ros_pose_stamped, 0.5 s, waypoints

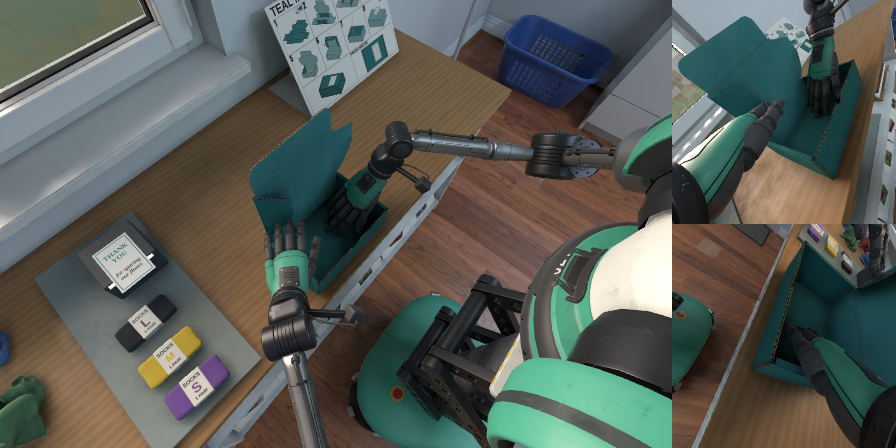R 448 -80 787, -3 -21 -98, 24 95 -21, 33, tips 57 103 75, 26 144 97, 5 158 96, -18 145 97, -40 123 85. L 441 170 869, 19 -18 -96, -71 66 -26, 29, tips 55 -104 74, 27 -144 96, 5 -152 104, -18 -145 98, -40 -123 85. Base. Camera 248 317 1545, 27 -37 -89, -77 -64 3
right_pose: {position: {x: 0.4483, y: -0.0797, z: 0.7873}, orientation: {x: -0.122, y: -0.987, z: 0.107, w: 0.002}}
right_gripper: {position: 0.0330}
right_thumb: {thumb_x: 0.0571, thumb_y: 0.1029, thumb_z: 0.0746}
right_index: {index_x: 0.0264, index_y: 0.1436, index_z: 0.0969}
right_middle: {middle_x: 0.0047, middle_y: 0.1583, middle_z: 0.0956}
right_ring: {ring_x: -0.0182, ring_y: 0.1454, ring_z: 0.0969}
right_little: {little_x: -0.0401, little_y: 0.1227, little_z: 0.0852}
left_pose: {position: {x: 0.4414, y: 0.1704, z: 0.8689}, orientation: {x: -0.395, y: 0.909, z: -0.124, w: 0.051}}
left_gripper: {position: 0.0290}
left_thumb: {thumb_x: 0.0551, thumb_y: -0.1038, thumb_z: 0.0743}
left_index: {index_x: 0.0268, index_y: -0.1439, index_z: 0.0963}
left_middle: {middle_x: 0.0045, middle_y: -0.1517, middle_z: 0.1036}
left_ring: {ring_x: -0.0177, ring_y: -0.1447, ring_z: 0.0978}
left_little: {little_x: -0.0401, little_y: -0.1226, little_z: 0.0855}
base: {forward: 0.0000, left: 0.0000, turn_left: 0.000}

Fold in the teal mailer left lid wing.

right_pose: {position: {x: 0.4453, y: -0.0865, z: 0.7697}, orientation: {x: -0.122, y: -0.979, z: 0.165, w: 0.022}}
right_gripper: {position: 0.0163}
right_thumb: {thumb_x: 0.0569, thumb_y: 0.1038, thumb_z: 0.0746}
right_index: {index_x: 0.0275, index_y: 0.1398, index_z: 0.1007}
right_middle: {middle_x: -0.0003, middle_y: 0.1295, middle_z: 0.1216}
right_ring: {ring_x: -0.0175, ring_y: 0.1445, ring_z: 0.0974}
right_little: {little_x: -0.0401, little_y: 0.1220, little_z: 0.0859}
left_pose: {position: {x: 0.4881, y: 0.1566, z: 0.8624}, orientation: {x: -0.411, y: 0.902, z: -0.124, w: 0.053}}
left_gripper: {position: 0.0299}
left_index: {index_x: 0.0271, index_y: -0.1438, index_z: 0.0964}
left_middle: {middle_x: 0.0057, middle_y: -0.1538, middle_z: 0.1012}
left_ring: {ring_x: -0.0178, ring_y: -0.1443, ring_z: 0.0982}
left_little: {little_x: -0.0401, little_y: -0.1227, little_z: 0.0854}
base: {forward: 0.0001, left: 0.0001, turn_left: 0.000}
